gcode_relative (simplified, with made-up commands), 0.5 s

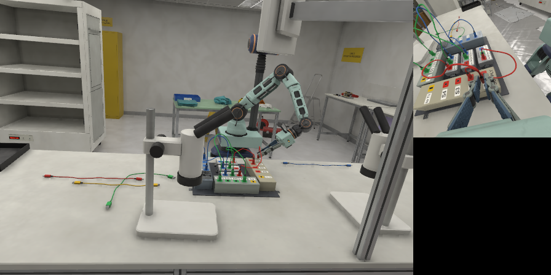R 374 77 103, 2 -79 -61, -100 -1 -2, 12. Base. Camera 1693 -371 606, -95 10 -31, 8 99 8

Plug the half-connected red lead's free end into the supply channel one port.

G91 G1 X0.8 Y-36.2 Z-3.9 A0.0 B0.0 C0.0 S0.4
